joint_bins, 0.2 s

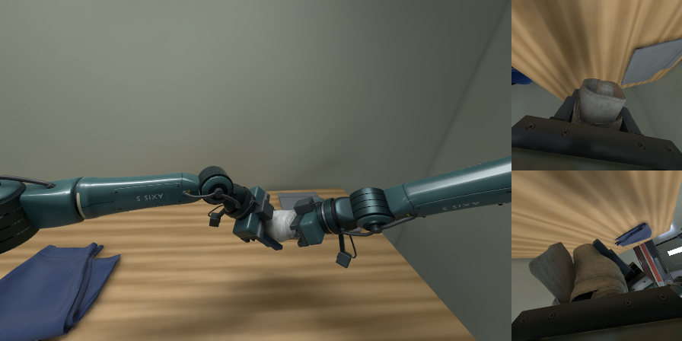R joints -52 135 35 122 -107 -1 -143, 460 -78 1018, 40 74 -55, -83 54 13, 10. L joints 92 22 -96 96 -81 44 137, 466 -90 996, 9 -65 -75, 90 -26 34, 57. Torso joints 394. Base. Head -5 28. Camera 120 -7 1351, 88 -7 -46, -8 -100 0

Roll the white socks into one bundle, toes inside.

128 128 128 128 128 128 128 29 128 128 128 128 128 128 128 129 128 128 128 128 128 128
